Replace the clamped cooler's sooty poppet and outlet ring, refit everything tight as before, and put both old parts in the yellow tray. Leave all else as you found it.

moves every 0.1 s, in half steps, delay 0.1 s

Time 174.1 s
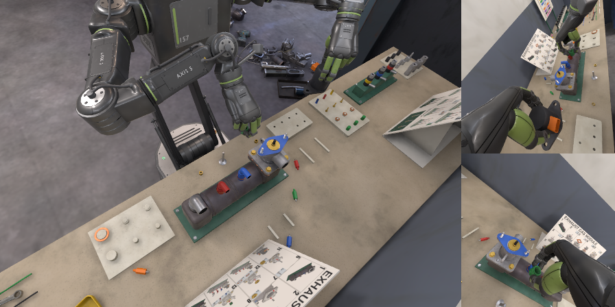C558 R518641359501600500558499419015t515532624i523562625m507562625r490542557l478542552e436608342 L583621401500600500516500599045t516485624i524425625m507425625r490457556l478458551e600609488

R421556508
R435572507
R452586505
R469594503
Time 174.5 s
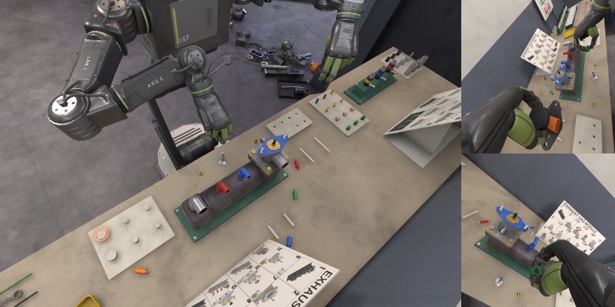C558 R504652361500600500558500419015t515532624i523562625m507562625r490542557l478542552e423614343 L583621401500600500516500599045t516485624i524425625m507425625r490457556l478458551e600609488

R486598501
R496600502
R497600500e494544513
R499596502e496540512
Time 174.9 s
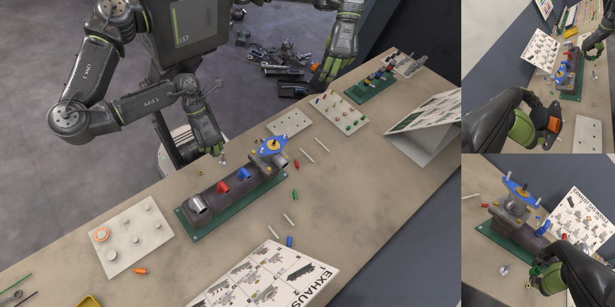C558 R500674361500600500558500419015t515532624i523562625m507562625r490542557l478542552e417626347 L583621401500600500516500599045t516485624i524425625m507425625r490457556l478458551e600609488

R499582502e498536512
R499564502e500528510
R499542502
R497526500
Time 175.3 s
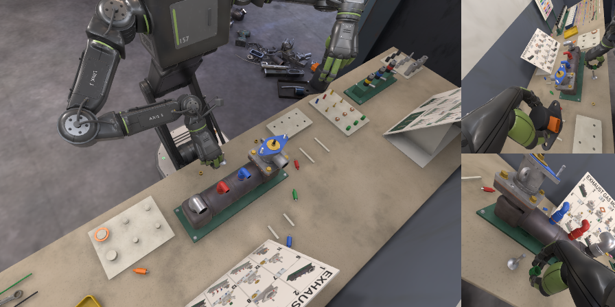C558 R500693361500600500558500419015t515532624i523562625m507562625r490542557l478542552e417633349 L583621401500600500516500599045t516485624i524425625m507425625r490457556l478458551e600610488

R497516500
R499512502t499504499m500498499
R499506502t500502500i500499500m500499500
R497502500t500499500i500501500m500501500
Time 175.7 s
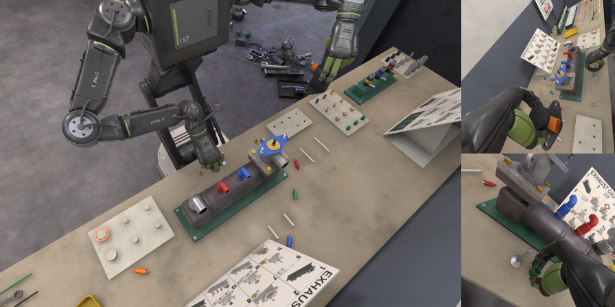C558 R500698361500600500558500419015t515532624i523562625m507562625r490542557l478542552e417636350 L583621401500600500516500599045t516485624i524425625m507425625r490457556l478458551e600610488

Rt500497500i500503500m500503500
Rt500495500i500505500m500505500
Rt500493500i500507500m500507500r500500502l500498502
Rt500495500r500500504l500499503
